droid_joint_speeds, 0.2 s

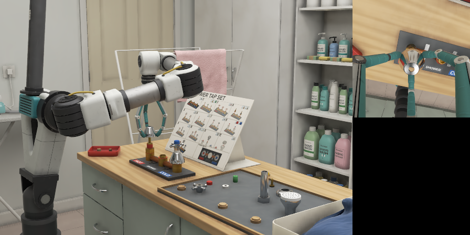R joints 110 21 -89 92 -77 96 1, 491 34 1004, 0 0 -100, -32 -95 0, 50, tips 0 -30 199, 27 17 199, -28 16 199. Torso joints 273. Base. Camera -575 -1607 1430, 58 79 -18, 81 -59 -1

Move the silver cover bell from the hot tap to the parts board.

[0.17, 0.01, 0.10, -0.16, 0.16, 0.23, -0.02, 0.80, 0.000, 0.000, 0.000, 0.000, 0.000, 0.000, 0.000, 0.000, 0.000, 0.000, 0.000, 0.000, 0.00]
